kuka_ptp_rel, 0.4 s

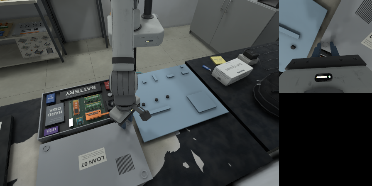R joints 8 53 86 0 41 -51, 671 -82 40, 1 0 -100, 69 -72 1, 31. Torso joints 486. Base. Camera 942 -93 536, -64 13 -76, 17 99 3

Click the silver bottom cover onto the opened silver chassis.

PTP_REL {A1 0.03, A2 -0.19, A3 0.22, A4 0.00, A5 -0.04, A6 -0.03}
GRIP(10.9)
